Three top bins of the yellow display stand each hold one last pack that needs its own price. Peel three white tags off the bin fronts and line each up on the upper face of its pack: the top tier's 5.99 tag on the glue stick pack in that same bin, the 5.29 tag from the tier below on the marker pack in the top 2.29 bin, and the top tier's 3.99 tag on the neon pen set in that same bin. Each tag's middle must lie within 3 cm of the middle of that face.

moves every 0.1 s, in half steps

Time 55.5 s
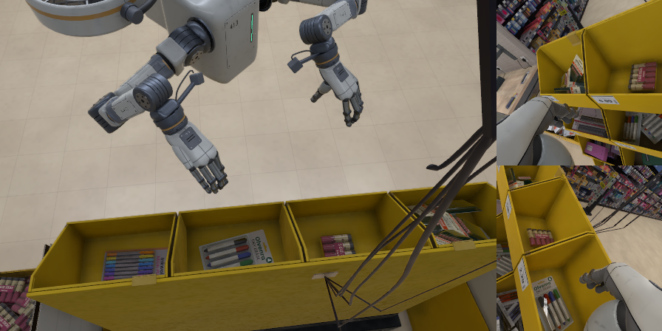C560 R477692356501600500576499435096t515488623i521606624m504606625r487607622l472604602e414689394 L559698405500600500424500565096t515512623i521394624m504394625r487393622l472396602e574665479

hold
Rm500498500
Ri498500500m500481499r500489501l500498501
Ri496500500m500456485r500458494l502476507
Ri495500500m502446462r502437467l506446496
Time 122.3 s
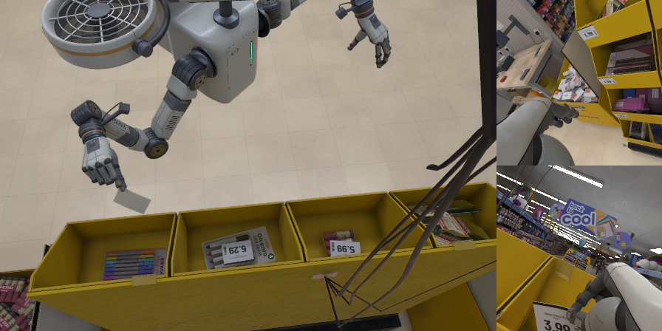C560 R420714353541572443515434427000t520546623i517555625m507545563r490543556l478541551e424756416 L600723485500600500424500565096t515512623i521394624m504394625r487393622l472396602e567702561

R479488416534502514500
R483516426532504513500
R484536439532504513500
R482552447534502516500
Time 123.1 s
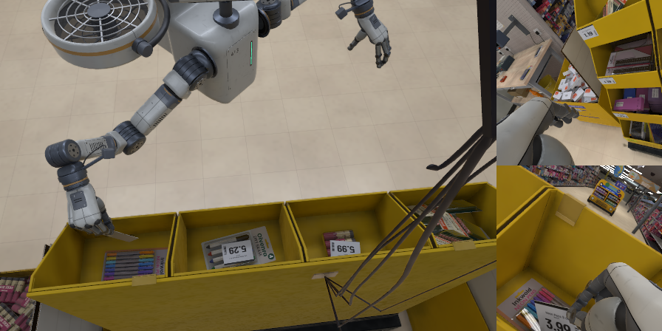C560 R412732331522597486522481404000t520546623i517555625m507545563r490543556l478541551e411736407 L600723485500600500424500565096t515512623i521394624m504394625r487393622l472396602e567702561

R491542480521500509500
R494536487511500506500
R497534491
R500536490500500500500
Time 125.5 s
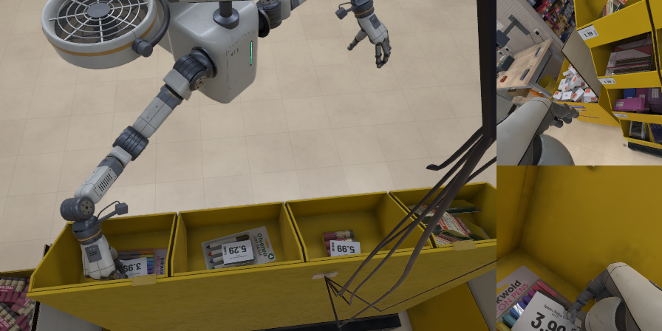C560 R416757311519598494523490403000t520546623i518555625m507545563r490543556l478541551e415731398 L600723485500600500424500565096t515512623i521394624m504394625r487393622l472396602e567702561

R502504498500496500500
R500508498500492500500
R500508498500492500500
R500510500500494500500
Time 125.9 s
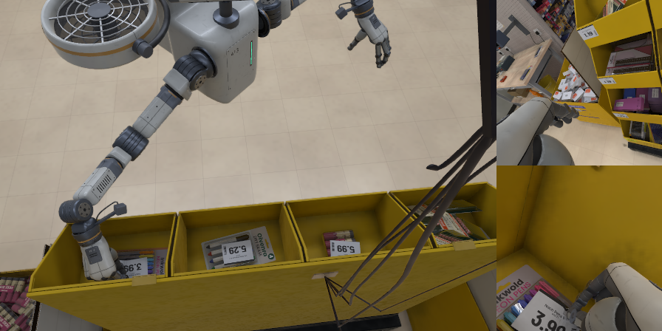C560 R416758310519598494528489404000t520546623i518555625m507545563r490543556l478541551e416729397 L600723485500600500424500565096t515512623i521394624m504394625r487393622l472396602e567702561

R500500500500500500500
R500500500502500500500
hold
R500500500500500500500
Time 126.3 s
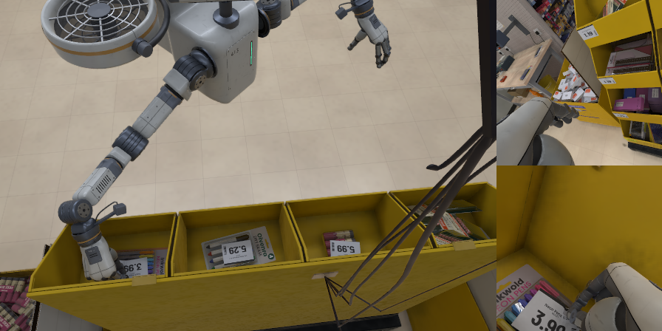C560 R416758310519598495528490405000t520546623i518555625m507545563r490543556l478541551e416729397 L600723485500600500424500565096t515512623i521394624m504394625r487393622l472396602e567702561

hold
hold
R500504500500498500500t498518491i503478489
R500508502t499508497i501490496
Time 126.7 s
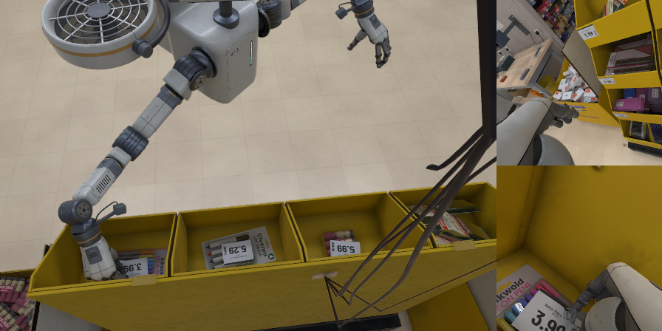C560 R416758310519598495529489405000t519546623i517555625m507545563r490543556l478541551e416729397 L600723485500600500424500565096t515512623i521394624m504394625r487393622l472396602e567702561

R499510506t500499500i501500500
R497512508t501497500i501503500
R497512508t500495500i500504500
R499512508t498488500i499509500m500499504r500499502l500499502
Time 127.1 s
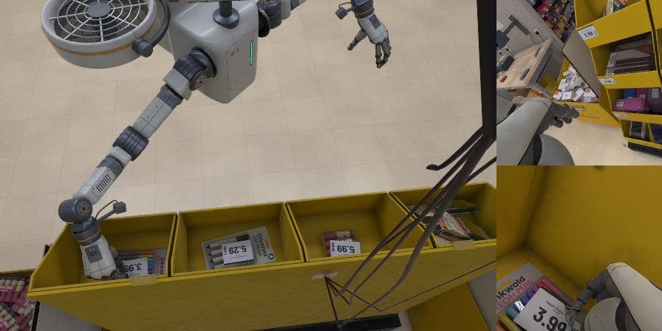C560 R416759311519598494529489405000t520542623i518558624m507545563r490543556l478541551e416730398 L600723485500600500424500565096t515512623i521394624m504394625r487393622l472396602e567702561

R499510506t497488501i498511501m500499506r500498506l501498505
Rt496491501i497511501m500500506r500500505l500499504
Ri497507501m499500506r500500502
Rm499499505r500500502l500500502
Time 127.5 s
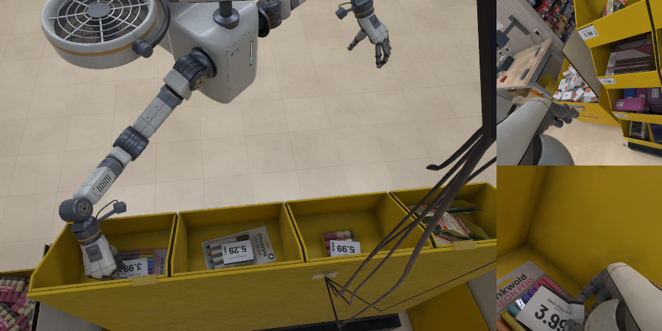C560 R416759312519598495529489405011t517531624i514571625m506544571r490542561l478540555e415731398 L600723485500600500424500565096t515512623i521394624m504394625r487393622l472396602e567702561

Rt499503500i500499500m500499504r500498505l501499504
Rt499511497i502488497m500500501r500499503l501499502
R500504500496498497500t501519493i504479494m500500497r500500498l501501499
R500506502494496497500t502520492i504478493r500500497l501501497
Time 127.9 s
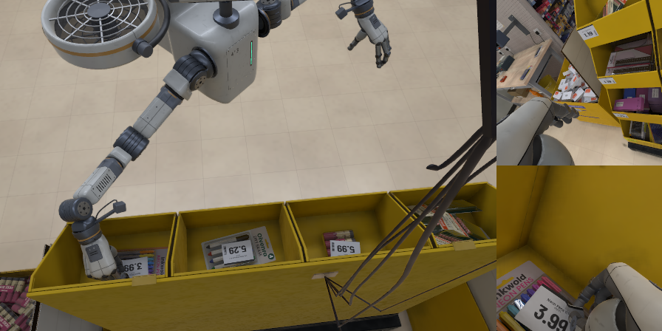C560 R416760312520598494529488405000t516544620i517557622m506543571r490541563l479540557e415731399 L600723485500600500424500565096t515512623i521394624m504394625r487393622l472396602e567702561

R500504502494496499500t501511496i502489497m500500497r500500497
R500504502494496499500t500503500i500497500m500500497r500500497l501501498
R500506500492496497500t500502500i500498500m500500497l500500498
R500508500494498497500t499501500i499499500m500500497r500501497l500500498
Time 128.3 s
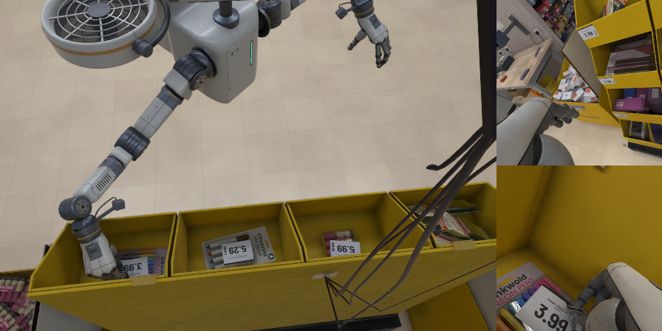C560 R416760312522597489532482407000t516544621i517557623m506543567r490541559l479540554e416733400 L600723485500600500424500565096t515512623i521394624m504394625r487393622l472396602e567702561

R500508500494498497500t499500501i499500501m500500497l500500498
R500510500496496499500t500498501i499503501m500500497r500501498l500501498
R500500500500500500500t500496502i499505502m500501498r500501499
Ri499506502m500501501r500501501l500500501
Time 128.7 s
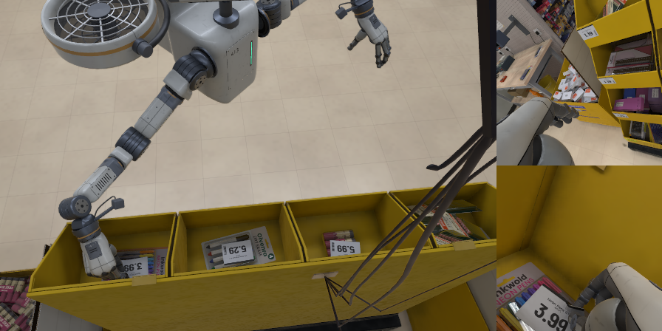C560 R416760312523597487532480407000t516541623i516560624m506544564r490542557l478541552e416735400 L600723485500600500424500565096t515512623i521394624m504394625r487393622l472396602e567702561

R500500498500500500500i500503501m500500503r500500502
R500502500t499500500l501499502
Rt500501500i500499500m500500502r500499502
Rl501500501
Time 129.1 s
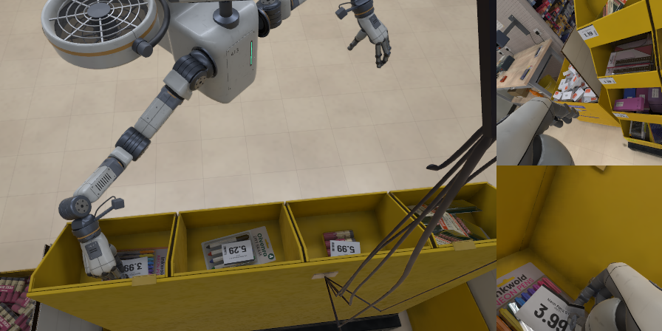C560 R416760312523596487532480408000t516541623i516562625m506544567r490541560l479540554e416735400 L600723485500600500424500565096t515512623i521394624m504394625r487393622l472396602e567702561

Rm500500501l500500501
R502502500500498500500t500497500i500501500m500500502r500500501l500500501
R502504500t499489501i499506500m500499503r500500502l500499502
R500504498t499482501i499510501m500498504r500501503l501498503
